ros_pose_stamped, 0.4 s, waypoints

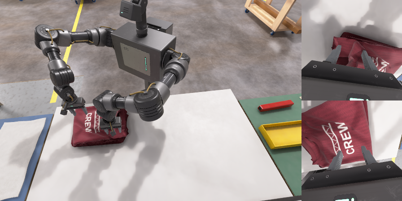R 540 -142 180, 0 0 -100, 65 -76 0, 58. L 504 84 122, 3 -4 -100, 67 -74 5, 64. Base. Camera 718 523 956, -50 -36 -79, -56 83 -3
right_pose: {position: {x: 0.5400, y: -0.1421, z: 0.1800}, orientation: {x: -0.938, y: -0.348, z: 0.002, w: 0.002}}
right_gripper: {position: 0.0580}
left_pose: {position: {x: 0.5044, y: 0.0835, z: 0.1222}, orientation: {x: 0.934, y: 0.358, z: 0.007, w: 0.026}}
left_gripper: {position: 0.0638}
base: {forward: 0.0000, left: 0.0000, turn_left: 0.000}

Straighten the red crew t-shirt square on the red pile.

right_pose: {position: {x: 0.6555, y: -0.1358, z: 0.1767}, orientation: {x: -0.938, y: -0.347, z: -0.001, w: 0.000}}
left_pose: {position: {x: 0.5044, y: 0.0837, z: 0.1224}, orientation: {x: 0.933, y: 0.358, z: 0.007, w: 0.026}}
